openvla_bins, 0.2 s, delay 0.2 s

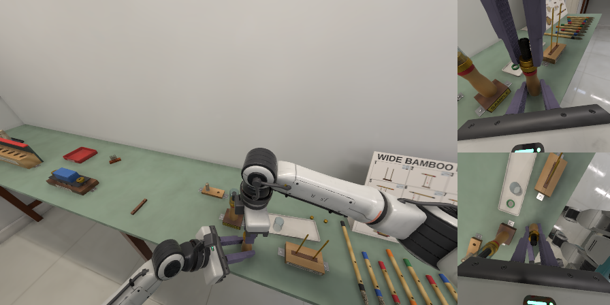R 59 237 447, 0 80 60, 1 60 -80, 26. L 60 311 503, 77 26 58, 37 56 -74, 34. Base. Camera 574, 0 -80 -60

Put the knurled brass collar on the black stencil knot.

128 127 128 128 128 128 82 128 128 128 128 128 128 48 128 128 128
